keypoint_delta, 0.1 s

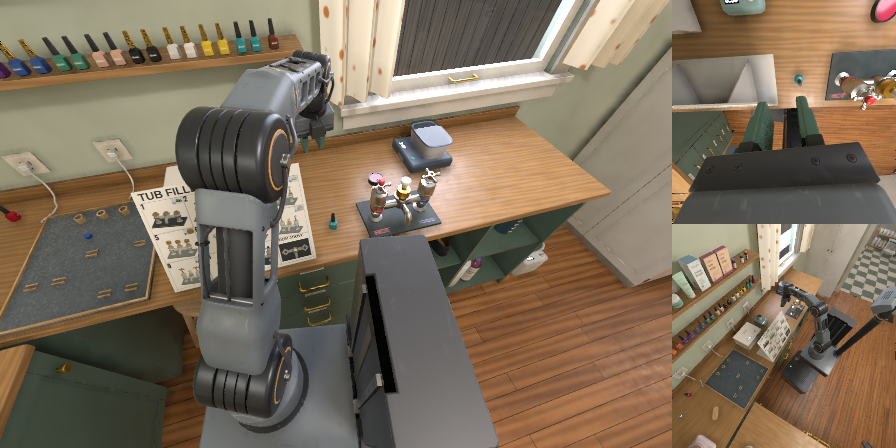R -63 423 602, -6 99 15, 92 0 39, 31. Base. Head -95 52. Camera 740, 0 79 62, 100 0 0

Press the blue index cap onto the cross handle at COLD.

R481489500499499499498500501 B500500500 E501500
